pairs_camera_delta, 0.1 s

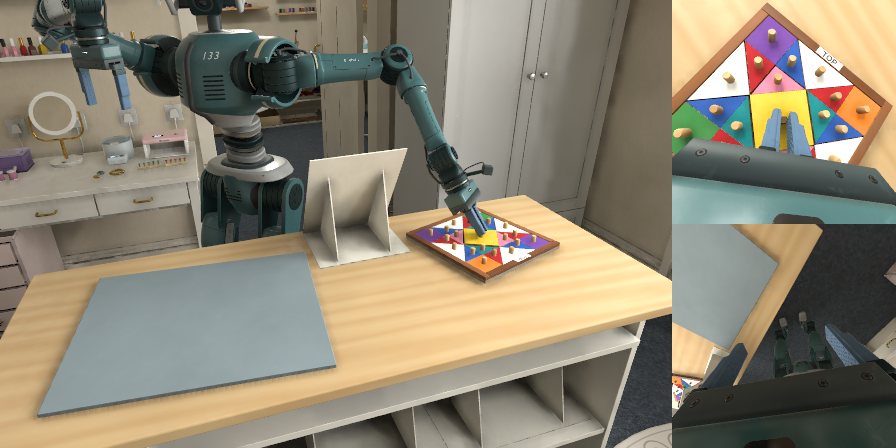R -511 -274 1057, 4 89 45, -86 -20 47, 110. L 375 13 1220, 50 86 12, -51 40 -76, 10. Base. Camera 613, -4 -89 -45

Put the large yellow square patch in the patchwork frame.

R: position x=+0 y=+0 z=+0 | L: position x=+0 y=+2 z=+1 grip=-10 | base forward=+0 left=+0 turn_left=+0.0
